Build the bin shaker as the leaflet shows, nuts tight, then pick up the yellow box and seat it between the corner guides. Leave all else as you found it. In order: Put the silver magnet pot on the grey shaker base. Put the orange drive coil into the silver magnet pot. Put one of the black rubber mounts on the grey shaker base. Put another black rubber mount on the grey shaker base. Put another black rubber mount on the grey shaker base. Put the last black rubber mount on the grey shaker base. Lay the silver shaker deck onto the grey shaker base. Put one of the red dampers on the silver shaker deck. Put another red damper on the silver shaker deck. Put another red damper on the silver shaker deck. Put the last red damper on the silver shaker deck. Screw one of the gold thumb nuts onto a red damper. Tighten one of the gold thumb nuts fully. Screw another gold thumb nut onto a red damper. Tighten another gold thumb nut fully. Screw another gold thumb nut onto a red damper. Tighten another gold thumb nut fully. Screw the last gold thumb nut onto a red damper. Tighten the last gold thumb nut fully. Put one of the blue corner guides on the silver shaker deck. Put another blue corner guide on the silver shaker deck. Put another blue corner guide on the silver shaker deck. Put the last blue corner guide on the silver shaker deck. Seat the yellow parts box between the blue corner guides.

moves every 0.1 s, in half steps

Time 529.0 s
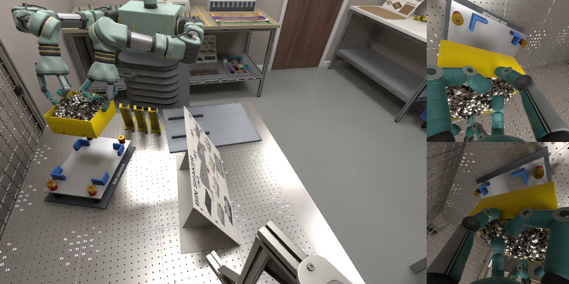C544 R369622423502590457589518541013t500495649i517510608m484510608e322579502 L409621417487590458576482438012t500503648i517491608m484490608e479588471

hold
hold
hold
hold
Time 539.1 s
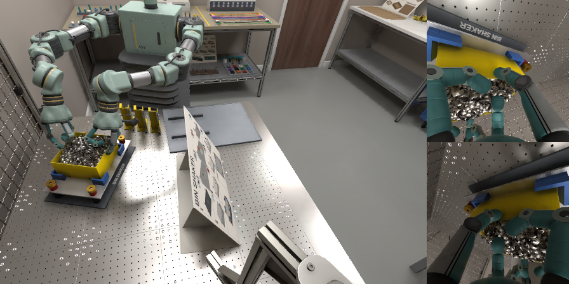C544 R370655401504590458588516544010t500498648i517510608m484510608e336600491 L411655397489591459577482439010t500501647i517491608m484490608e469605471

R537434511497498496500 L475432517
R537438511 L475438517499508504500t500476482
R534452508 L474454515
Lt500476483
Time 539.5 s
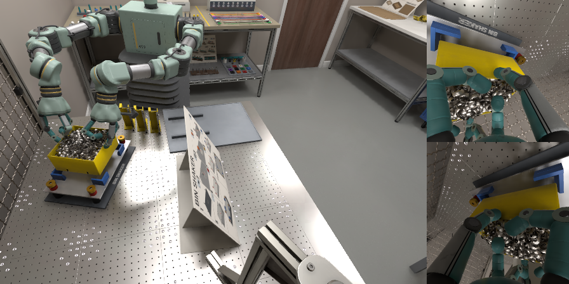C544 R370647402504590457589517543011t500498648i517510608m484510608e335596491 L412646397489591459576482438010t500501647i517491608m484490608e469600471

L472480516
Rt500526481 L472482516
hold
hold
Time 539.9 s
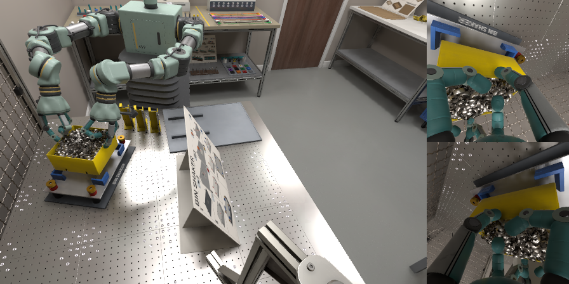C544 R370646402504590457589517543011t500498648i517510608m484510608e336596491 L411646397489591459576482438011t500502648i517491608m484490608e469600471

hold
hold
Lt500474481
R534484506
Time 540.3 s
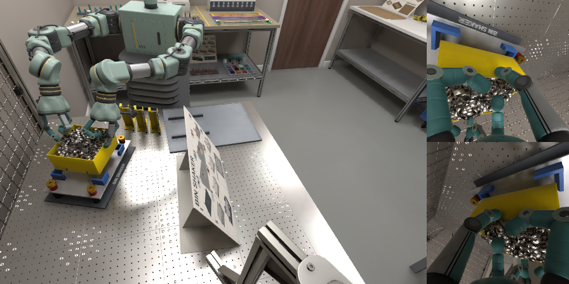C544 R370646402504590457589517543011t500498648i517510608m484510608e336596491 L411646397489591459576482438011t500502648i517491608m484490608e469600471

hold
Rt500526480
hold
hold
